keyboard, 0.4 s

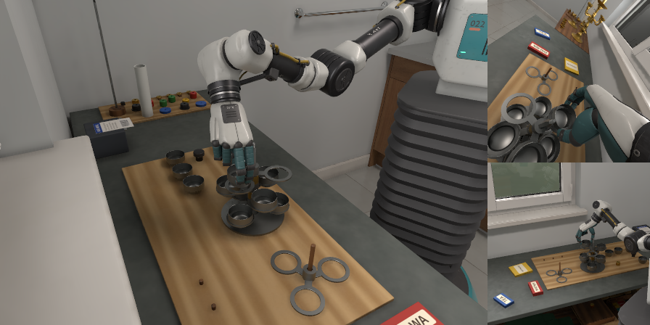R -9 376 584, 0 100 0, 23 0 -97, 48, tips 15 15 124, 24 78 125, 6 77 125, -10 43 56, -22 42 51. Base. Camera 1320, 0 52 85, 100 0 0

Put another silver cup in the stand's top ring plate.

> f14 s1 x15 thumb 1 1 0 middle 0 1 0
